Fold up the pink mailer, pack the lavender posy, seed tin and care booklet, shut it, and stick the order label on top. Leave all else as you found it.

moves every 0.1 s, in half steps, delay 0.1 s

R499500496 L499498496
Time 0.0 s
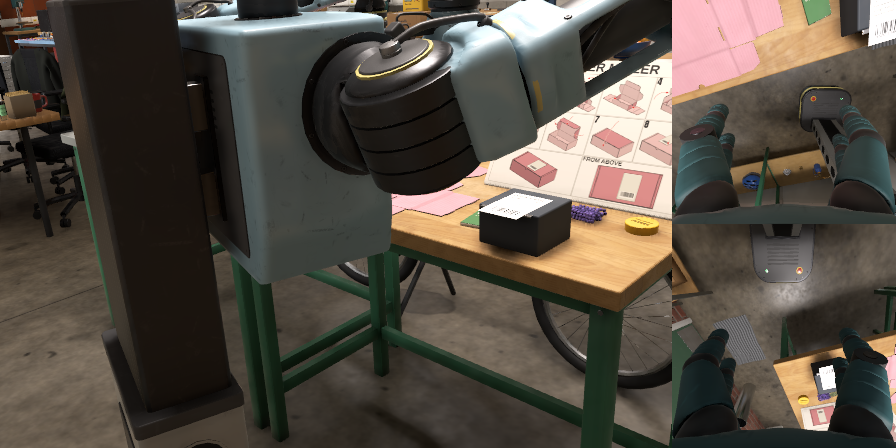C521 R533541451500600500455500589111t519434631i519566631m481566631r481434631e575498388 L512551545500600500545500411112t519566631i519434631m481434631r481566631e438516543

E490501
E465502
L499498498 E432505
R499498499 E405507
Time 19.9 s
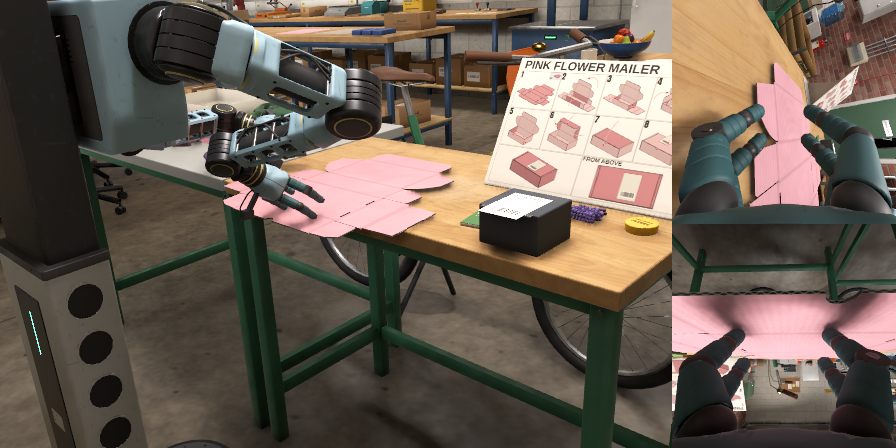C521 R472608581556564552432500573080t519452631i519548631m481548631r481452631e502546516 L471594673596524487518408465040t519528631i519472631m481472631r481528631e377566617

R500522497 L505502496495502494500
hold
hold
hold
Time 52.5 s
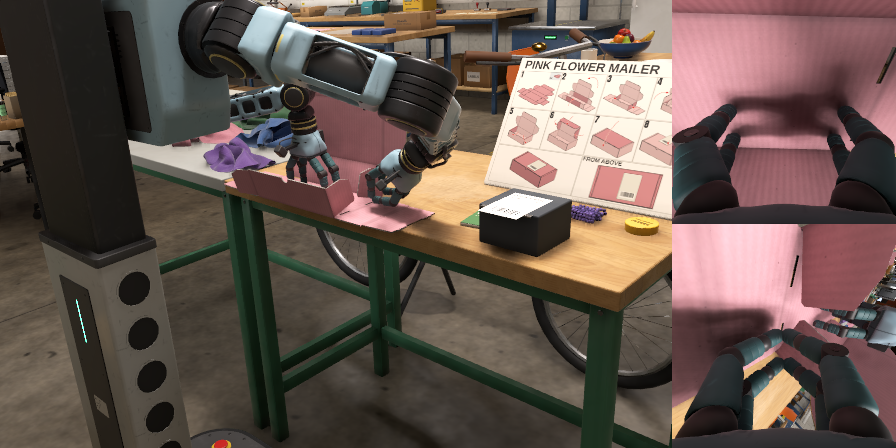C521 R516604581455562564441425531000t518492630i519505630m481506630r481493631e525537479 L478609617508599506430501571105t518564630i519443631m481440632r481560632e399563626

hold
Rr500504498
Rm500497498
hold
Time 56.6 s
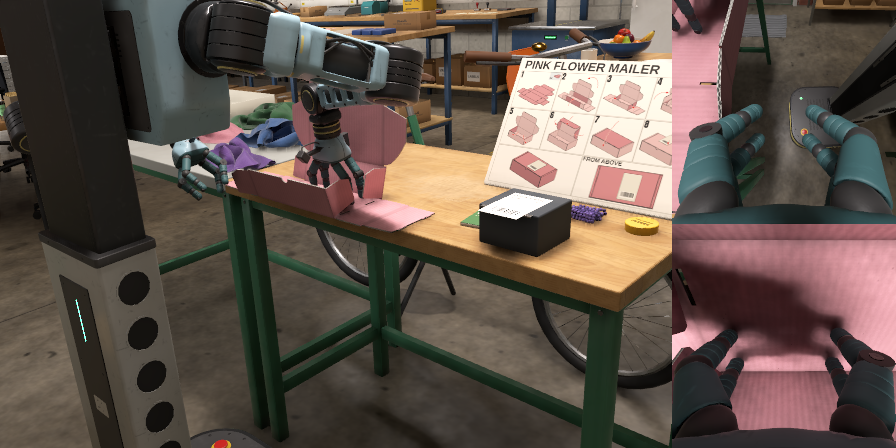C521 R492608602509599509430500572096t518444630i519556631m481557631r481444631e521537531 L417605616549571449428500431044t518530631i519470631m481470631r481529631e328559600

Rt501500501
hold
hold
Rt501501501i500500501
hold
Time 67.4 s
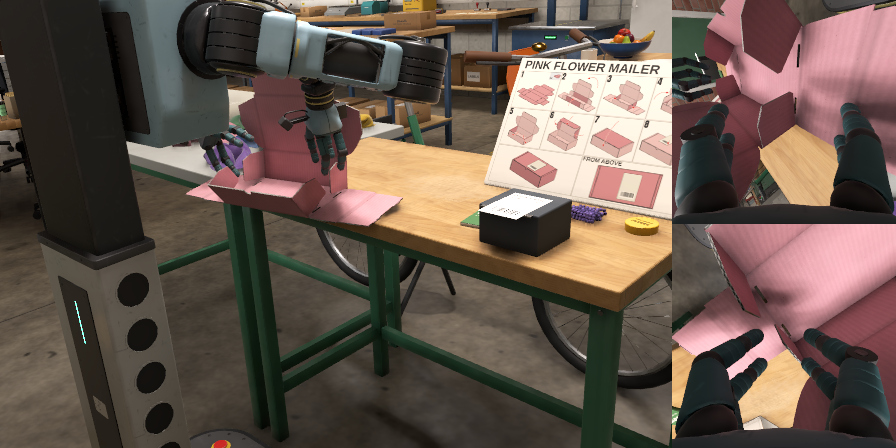C521 R488588593504596526463477590028t519477629i519521629m481521629r481480629e528534516 L430596645566562457457578546112t521568630i519434631m481434631r481569628e341563615

Rt500496502i500506502m500506502r500494502 Lt500524484r500524485
R499502507500500500500t500491503i500512504m500512504r500487504 Lt500522485r500522487
R498502509 Lt498517490i500501500m500501500r500508496
Lt498500500i500508503m500508503r500488505
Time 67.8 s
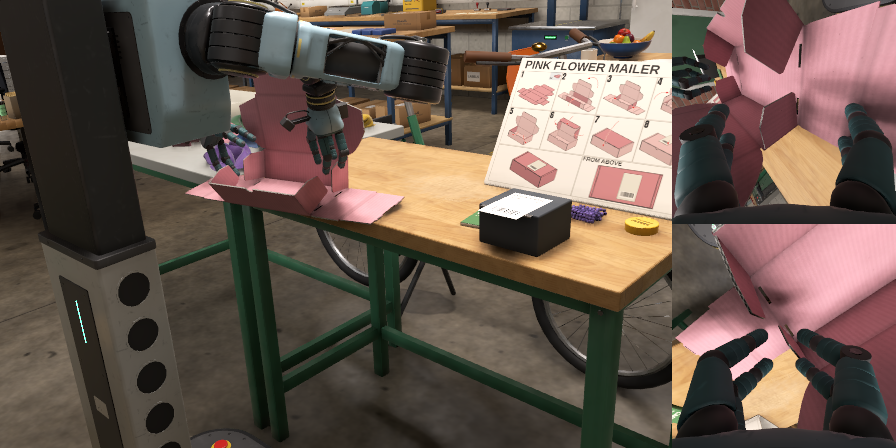C521 R488588592504596526463477590035t519473631i519525631m481525631r481475631e528534516 L430596645566562457457578546112t521569629i519435631m481435631r481570627e341563615

R498500506499502502500m500503500 Lt497496502i500510503m500509503r500483506
R485486493504516511500 L501510511t497497502r500484505
R467470474511536524500 L506490505m500505501
R447464461519552538500e507506447 L511464496
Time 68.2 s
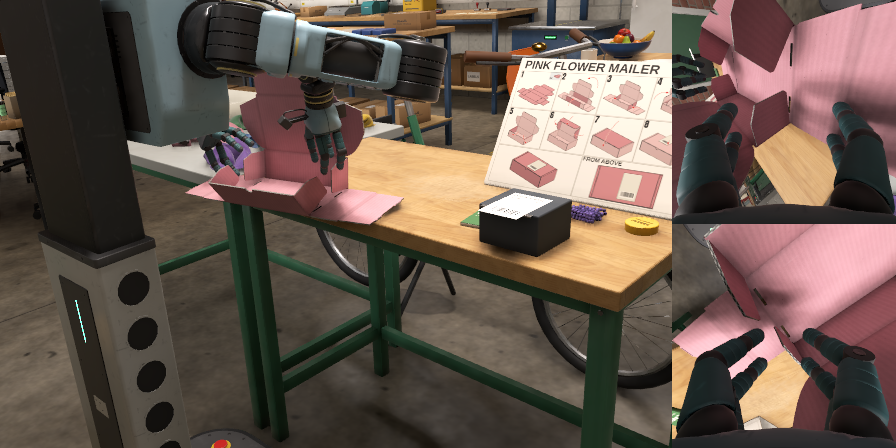C521 R486586592502596528470474592039t519472631i519527631m481528631r481472631e528534513 L429597647566562458456577546098t520559633i519444634m481443634r481558632e341563615

R431472455521562545500 L512442489t498505498
R414486460518564548500 L509430479t500503498i500491497m500491497r500511498
R404504467516562551500 L511434473t500502499
R423510478512548540500 L510456477
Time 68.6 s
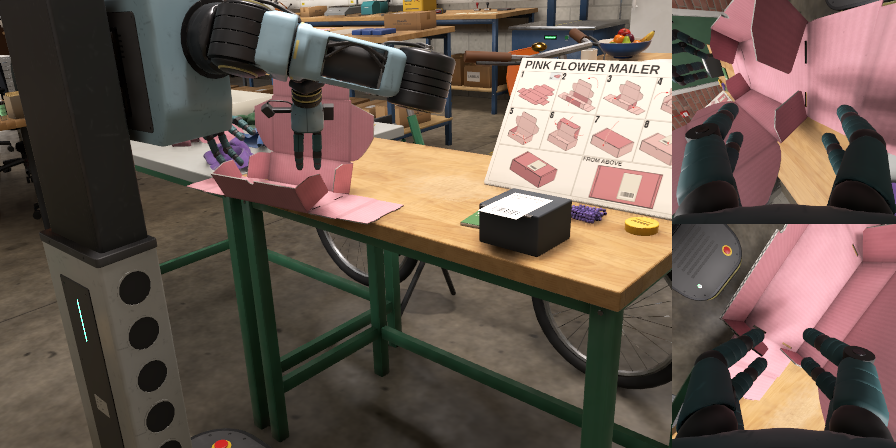C521 R474583586490591540511461592039t519472631i519527631m481528631r481472631e528538506 L431588645566561457458578547109t519564631i519439633m481439633r481560632e340561616

R453510488507528526500 L508476486
hold
Lr500501500
Li500499500
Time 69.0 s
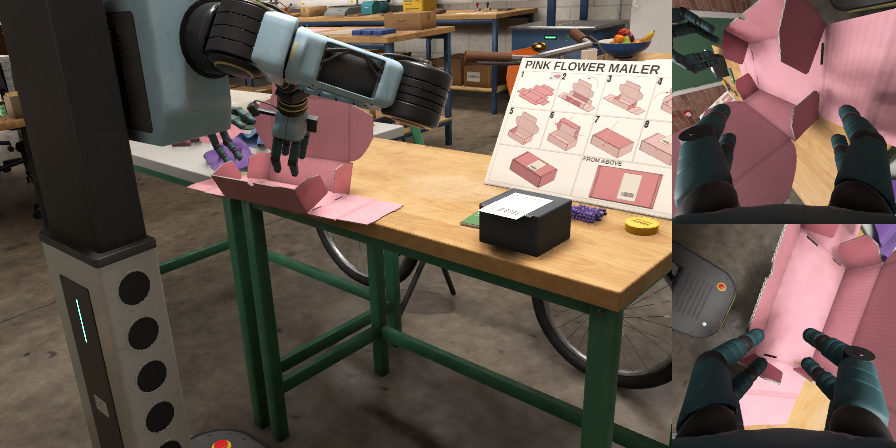C521 R468584585485589544526461588039t519472631i519527631m481528631r481472631e527541504 L432585644567561457458578547112t519565631i519436631m481435631r481565631e339561616

R500500497
R483502492501510508500 L498492493
R454508481506528525500 L497480485500500503500
R430522475507540536500 L496476482
R426542474506542541500 L497480485
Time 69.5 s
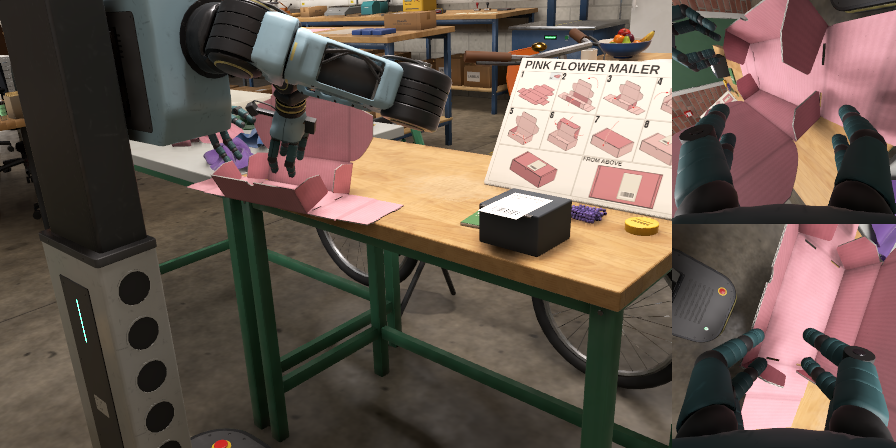C521 R464585584482587546536462585039t519472631i519527631m481528631r481472631e525545502 L432583643566561457458578547112t519565631i519435631m481435631r481565631e339560616

R439544480504532534500
R464532487
L501500498
hold
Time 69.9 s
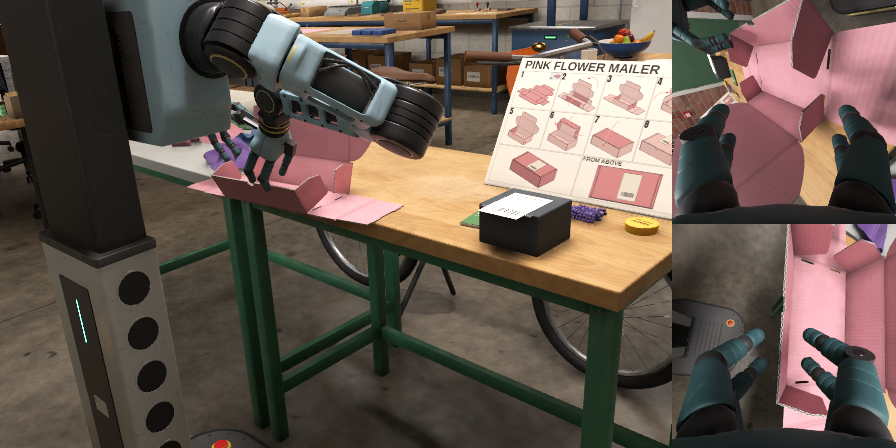C521 R455591581476582552555468577039t519472631i519527631m481528631r481472631e522551499 L432581641566562457458578547112t519565631i519435631m481435631r481565631e338560616

hold
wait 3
R500500497 L498498496
hold
hold
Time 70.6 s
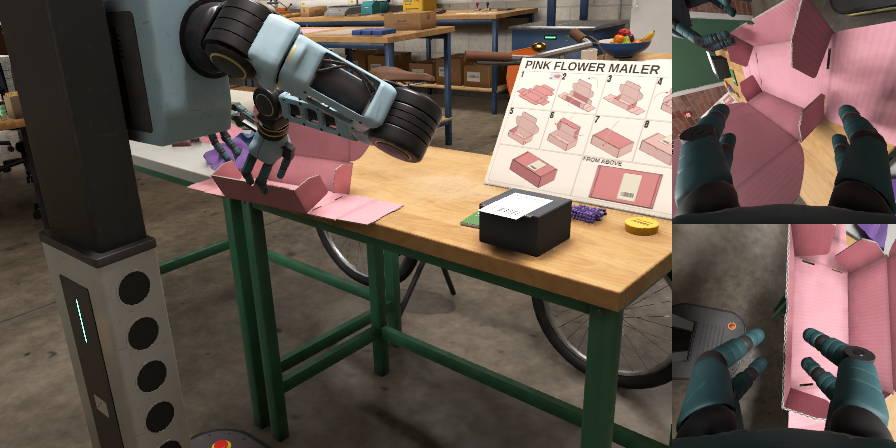C521 R455591581476582552556468577039t519472631i519527631m481528631r481472631e522552498 L432581641566562457458578547112t519565631i519435631m481435631r481565631e338560616

hold
hold
R491514511499506502500t500503499i500496499m500497499r500504499
R486530524498510503500t500507498i500490497m500490498r500510497
R483544535t500502500i500497500m500497500r500503500
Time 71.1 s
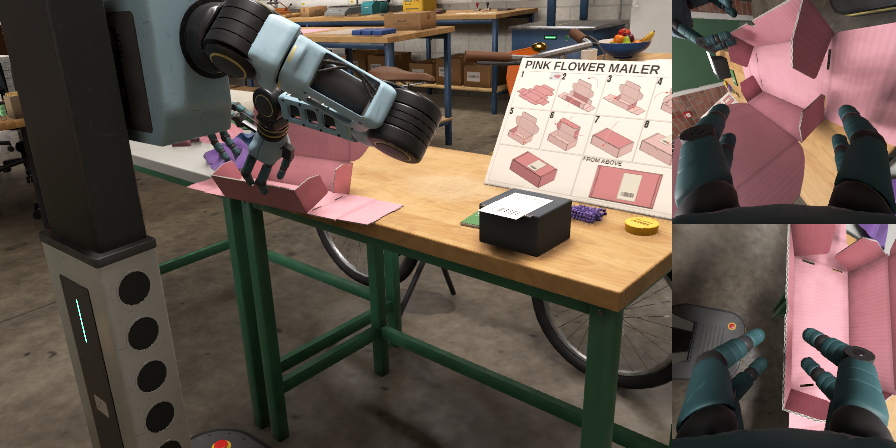C521 R454593583477582552558469576033t519475630i519524630m481525630r481475631e520553500 L432581641566562457458578547112t519565631i519435631m481435631r481565631e338560616

R487550538t500507499i500489498m500489498r500511498
R493546535t500502501i500498501m500498501r500502501
R496538528t500504501i500497501m500497501r500503501
R496524518t500503501i500498502m500498502r500502502
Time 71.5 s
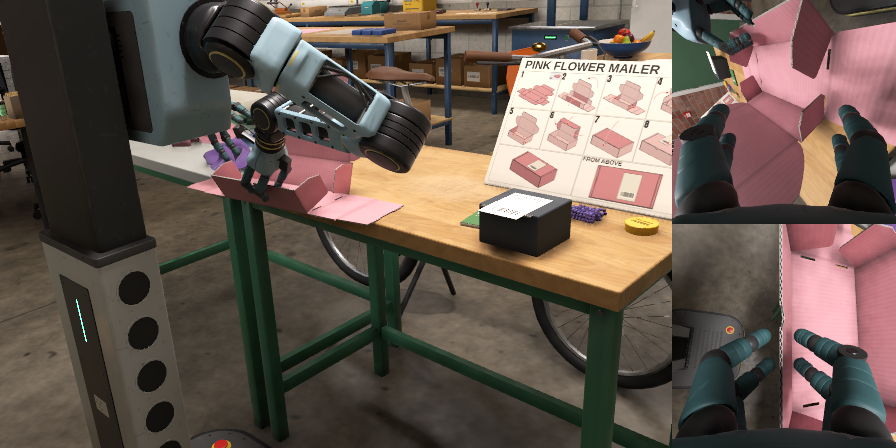C521 R452600589477583551559470575023t519479631i519519630m481519630r481481630e517558505 L432581641566562457458578547112t519565631i519435631m481435631r481565631e338560616

Rt500504500i500497501m500497501r500503501
Rt500505500i500496500m500496500r500505500
Rt500505500i500494500m500495500r500506500
Rt500505500m500495500r500506500
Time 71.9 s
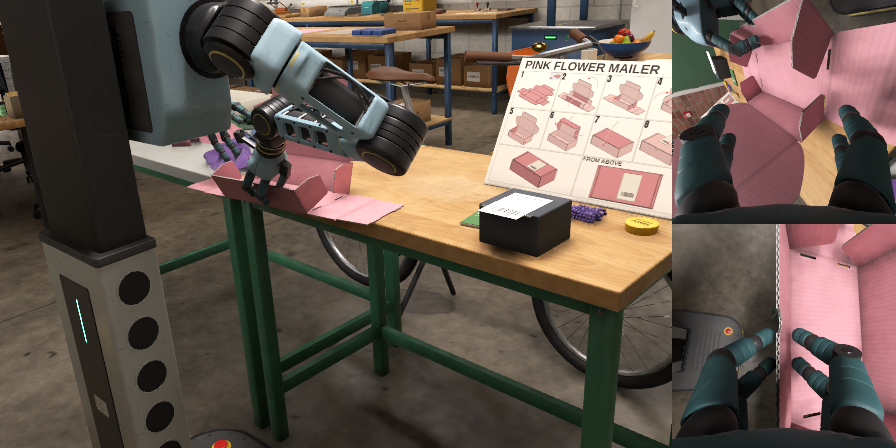C521 R452602590477583552559470575014t519485631i519515631m481515631r481486631e517558505 L432581641566562457458578547112t519565631i519435631m481435631r481565631e338560616

Rt500505500i500495500m500495500r500505500
Rt500505500i500495500m500495500r500506500
Rt500505500i500495500m500495500r500506500
Rt500505500i500495500m500495500r500505500
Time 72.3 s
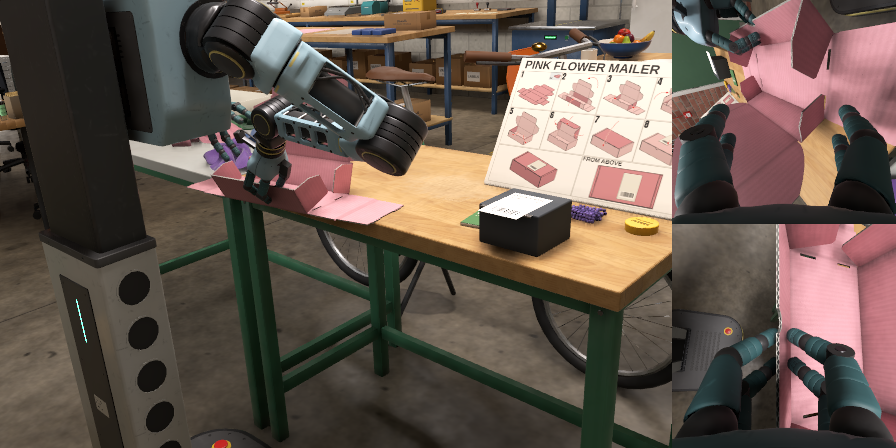C521 R452602590477582552559470574003t519490631i519509631m481511631r481492631e517558505 L432581641566562457458578547112t519565631i519435631m481435631r481565631e338560616

Rt500503499i500497499m500496499r500504499
Rt500510495i500486492m500484492r500514492
Rt500517490i500475484m500473483r500524484
Rt500519489i500472481m500469480r500528481
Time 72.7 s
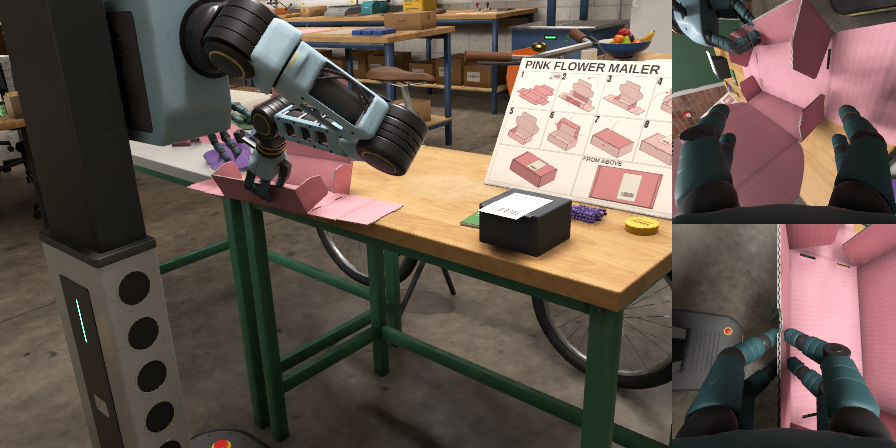C521 R452602590477582552559470575000t519493630i519506630m481509631r481495630e517558505 L432581641566562457458578547112t519565631i519435631m481435631r481565631e338560616

R501500498499500502500
R506498505486500512500m500471481e509484517
R511496511470500522500
R516494518458500533500
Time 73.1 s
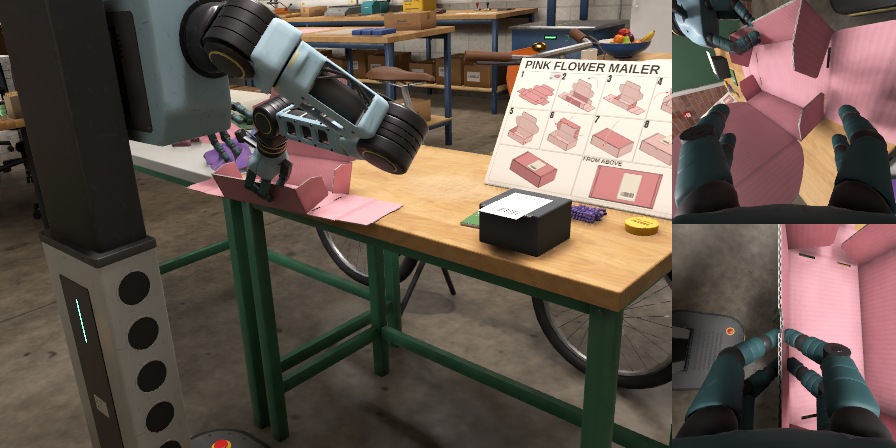C521 R453602591474584547561477576000t519493630i519506630m481508631r481495630e518557507 L432581641566562457458578547112t519565631i519435631m481435631r481565631e338560616

R518494519453500537500
R517494521452500538500
R519494518455502538500
R528496504468504528500 L498498496
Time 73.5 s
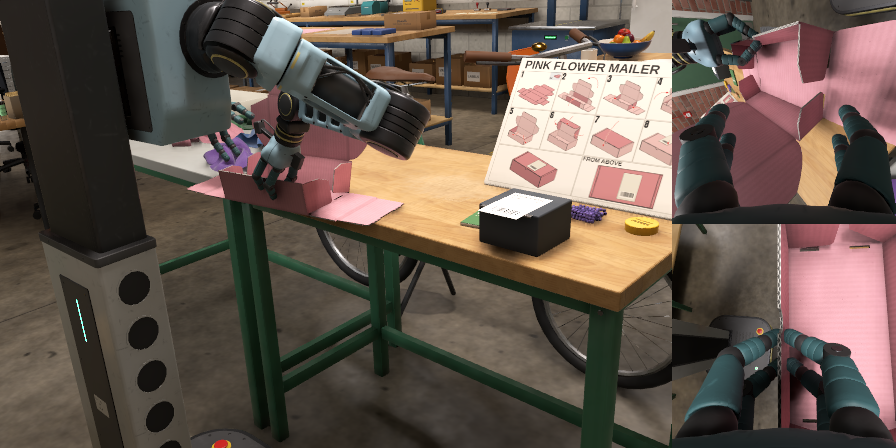C521 R455601594456587524562509578000t519493630i519506630m481508631r481495630e518554514 L432581641566562457458578547112t519565631i519435631m481435631r481565631e338560616

R538496487482508516500 L494504498t500501500i500499500m500499500r500501500
R550500473492512507500 L472524506496498502500
R553500465498514503500i500475483r500526482 L448550515495494503500
R554500464500514500500 L427570524493492505500
